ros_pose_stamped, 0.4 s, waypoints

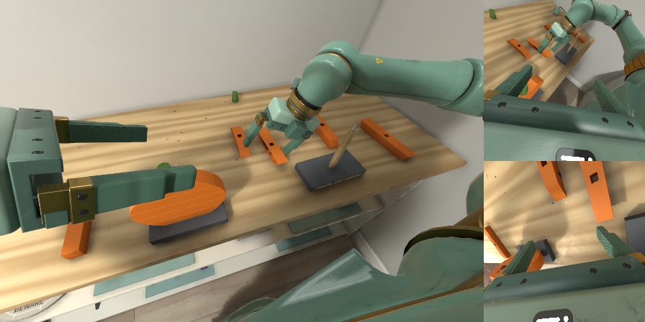R 446 -244 115, 21 36 -91, -27 -87 -41, 110. L 343 -12 311, 14 -86 -50, -93 -28 22, 110. Base. Camera 181 -34 460, 56 -28 -78, -45 -89 0
right_pose: {position: {x: 0.4464, y: -0.2440, z: 0.1148}, orientation: {x: -0.964, y: 0.158, z: -0.077, w: 0.198}}
right_gripper: {position: 0.1100}
left_pose: {position: {x: 0.3427, y: -0.0116, z: 0.3107}, orientation: {x: 0.725, y: -0.472, z: 0.340, w: 0.369}}
left_gripper: {position: 0.1100}
base: {forward: 0.0000, left: 0.0000, turn_left: 0.000}

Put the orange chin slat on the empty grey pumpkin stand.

right_pose: {position: {x: 0.4623, y: -0.3025, z: 0.1100}, orientation: {x: -0.981, y: 0.061, z: -0.185, w: -0.008}}
left_pose: {position: {x: 0.3425, y: -0.0116, z: 0.3107}, orientation: {x: 0.725, y: -0.472, z: 0.340, w: 0.370}}
